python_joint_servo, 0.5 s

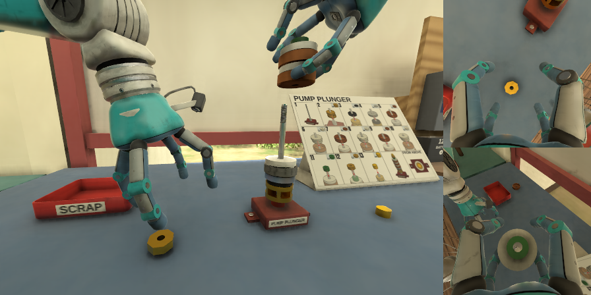R joints 98 66 -63 115 -73 49 -41, 452 -55 274, 27 72 -64, 52 -67 -53, 67, tips 0 -37 123, 37 0 123, 0 43 123, -43 0 123. L joints 99 59 -83 133 -91 64 13, 361 108 84, 14 -25 -96, 11 -96 26, 95, tips 0 54 123, 54 0 123, 0 -54 123, -54 0 123. Torso joints 331. Base. Head 8 10. Camera 170 13 178, 98 14 -17, 14 -99 0
right.servo_j([1.705, 1.154, -1.099, 2.008, -1.268, 0.861, -0.720])
right.gripper.move(0.067)
right.move_thumb(0.000, -0.037, 0.123)
right.move_index(0.037, 0.000, 0.123)
right.move_middle(0.000, 0.043, 0.123)
right.move_ring(-0.043, 0.000, 0.123)
left.servo_j([1.731, 1.038, -1.455, 2.313, -1.588, 1.118, 0.225])
left.gripper.move(0.095)
left.move_thumb(0.000, 0.054, 0.123)
left.move_index(0.054, 0.000, 0.123)
left.move_middle(0.000, -0.054, 0.123)
left.move_ring(-0.054, 0.000, 0.123)
torso.move(0.331)
base.move(0.000, 0.000, 0.000)
head.move(0.140, 0.167)

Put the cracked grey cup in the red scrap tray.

right.servo_j([1.532, 1.440, -0.985, 2.067, -1.031, 0.903, -1.027])
right.gripper.move(0.052)
right.move_middle(0.000, 0.002, 0.107)
right.move_ring(-0.002, 0.000, 0.108)
left.servo_j([1.642, 1.125, -1.396, 2.408, -1.846, 0.911, 0.126])
left.move_thumb(0.000, 0.055, 0.123)
left.move_index(0.055, 0.000, 0.123)
left.move_ring(-0.055, 0.000, 0.123)
torso.move(0.332)
